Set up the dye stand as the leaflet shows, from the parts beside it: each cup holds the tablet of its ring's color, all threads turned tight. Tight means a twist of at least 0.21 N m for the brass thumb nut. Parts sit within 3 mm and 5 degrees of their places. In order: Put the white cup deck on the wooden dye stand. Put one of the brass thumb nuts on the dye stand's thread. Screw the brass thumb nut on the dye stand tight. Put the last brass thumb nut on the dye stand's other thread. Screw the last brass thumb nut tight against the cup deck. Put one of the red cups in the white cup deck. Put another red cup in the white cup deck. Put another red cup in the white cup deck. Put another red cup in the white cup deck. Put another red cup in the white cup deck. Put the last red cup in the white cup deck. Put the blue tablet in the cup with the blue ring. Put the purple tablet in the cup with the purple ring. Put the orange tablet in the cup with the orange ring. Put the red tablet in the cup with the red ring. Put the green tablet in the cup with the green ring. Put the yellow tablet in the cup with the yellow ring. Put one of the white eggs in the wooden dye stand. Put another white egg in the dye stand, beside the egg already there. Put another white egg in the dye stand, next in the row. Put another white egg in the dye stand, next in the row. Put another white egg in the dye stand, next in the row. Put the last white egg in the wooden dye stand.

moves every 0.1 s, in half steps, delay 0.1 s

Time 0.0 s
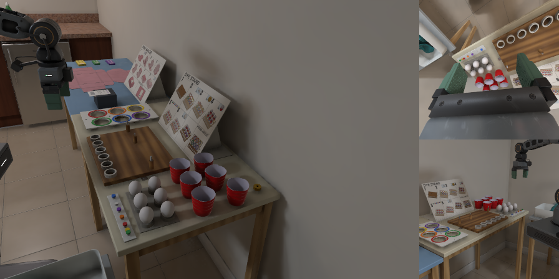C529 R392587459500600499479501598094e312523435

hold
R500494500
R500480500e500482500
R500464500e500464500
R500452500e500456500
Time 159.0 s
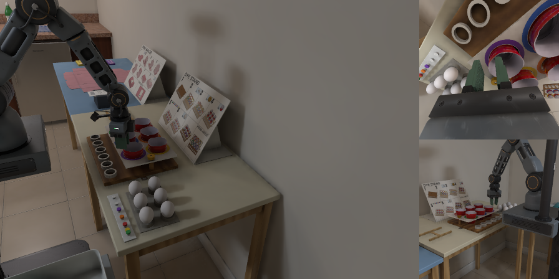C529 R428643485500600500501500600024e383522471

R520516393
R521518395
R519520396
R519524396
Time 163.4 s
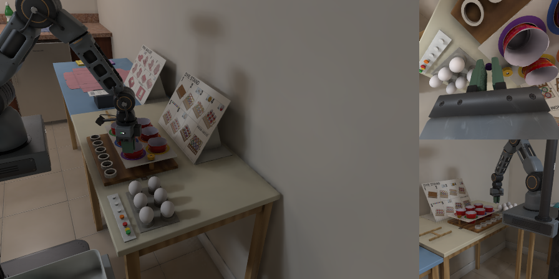C529 R435641487501600499501501600013e385523474

R497516574
R498520549
R499514525
hold
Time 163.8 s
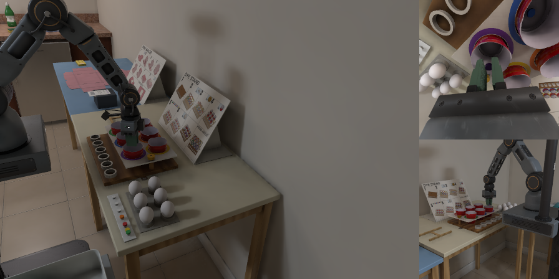C529 R434644499500600499501501600013e387526480

R500500500
hold
R500504500
R500526500
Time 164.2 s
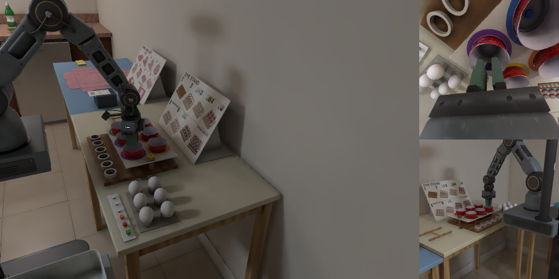C529 R434645499500600500501500600013e387527480

R500550498
R502566500
R500568500
R498552500
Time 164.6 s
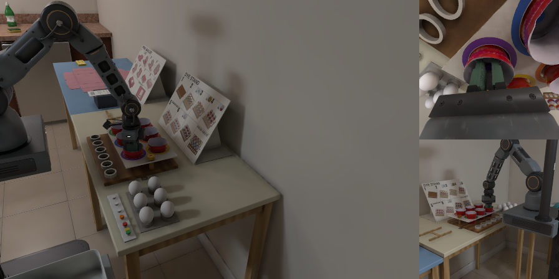C529 R434658498500600500501500600013e394535483

R500532500500500500503
R500514500
R500500500
R500480500
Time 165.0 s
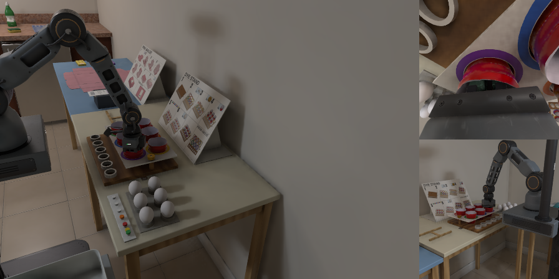C529 R434662499500600500501500600015e396537484

R500460500
R500440498
R500432500
R500438500
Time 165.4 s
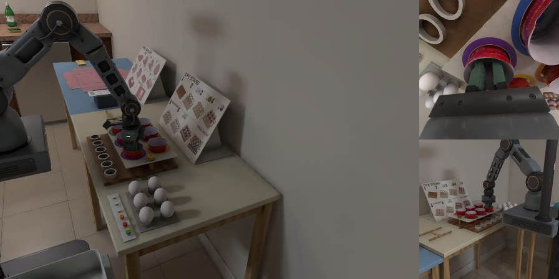C529 R434650498500600500501500600016e390530481

R500452500
R500474500
R500492500
hold
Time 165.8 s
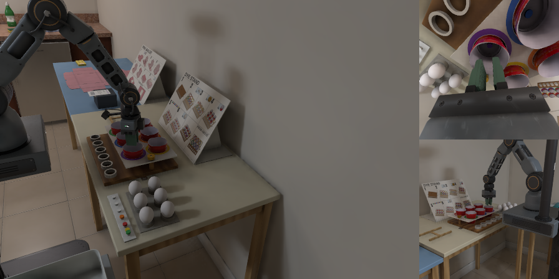C529 R434643498500600499501501600016e386526480

hold
R504492479500498500508
R507486454500494500500
R507488425500492500500
R509498406500492500500
